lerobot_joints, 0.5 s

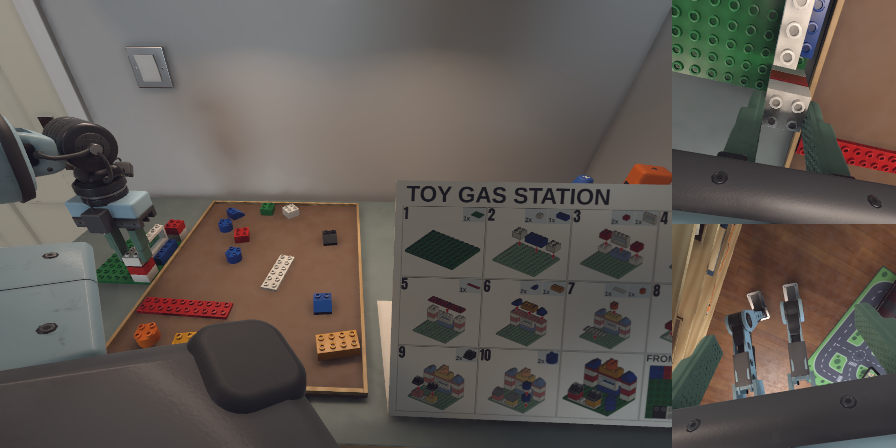R joints 139 39 -79 129 -64 97 -86, 339 -135 178, 0 0 -100, 0 -100 0, 110. L joints 101 136 -79 115 -79 82 30, 140 635 67, -1 -1 -100, 77 -64 0, 30. Torso joints 366. Base. Head 53 34. Camera 181 70 426, 50 66 -57, 80 -60 0
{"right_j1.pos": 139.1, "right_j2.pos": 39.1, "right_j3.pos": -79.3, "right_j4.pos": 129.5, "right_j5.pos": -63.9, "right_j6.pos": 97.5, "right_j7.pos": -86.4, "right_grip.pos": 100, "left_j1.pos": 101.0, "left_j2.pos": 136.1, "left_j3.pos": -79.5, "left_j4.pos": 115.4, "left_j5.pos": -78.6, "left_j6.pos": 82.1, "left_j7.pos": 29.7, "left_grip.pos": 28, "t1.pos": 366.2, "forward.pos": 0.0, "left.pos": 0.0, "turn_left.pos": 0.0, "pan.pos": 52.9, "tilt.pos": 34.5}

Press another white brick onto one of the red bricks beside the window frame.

{"right_j1.pos": 139.2, "right_j2.pos": 38.6, "right_j3.pos": -79.4, "right_j4.pos": 129.2, "right_j5.pos": -63.8, "right_j6.pos": 97.5, "right_j7.pos": -86.3, "right_grip.pos": 100, "left_j1.pos": 102.2, "left_j2.pos": 136.0, "left_j3.pos": -81.9, "left_j4.pos": 115.7, "left_j5.pos": -80.0, "left_j6.pos": 81.0, "left_j7.pos": 29.9, "left_grip.pos": 0, "t1.pos": 365.8, "forward.pos": 0.0, "left.pos": 0.0, "turn_left.pos": 0.0, "pan.pos": 52.9, "tilt.pos": 34.5}
